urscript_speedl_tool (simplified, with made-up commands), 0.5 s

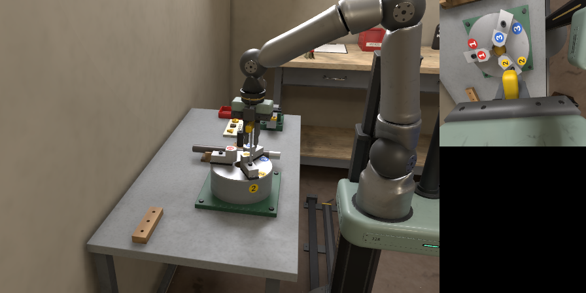R 91 462 992, 0 100 0, 96 0 -29, 17. Base. Camera 677, 0 44 90, 100 0 0

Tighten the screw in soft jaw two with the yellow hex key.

speedl(in_tool([-0.001, 0.001, 0.001, -0.01, 0.00, 2.07]), a=5)
rq_move(255)
set_base([0.000, 0.000, 0.000])
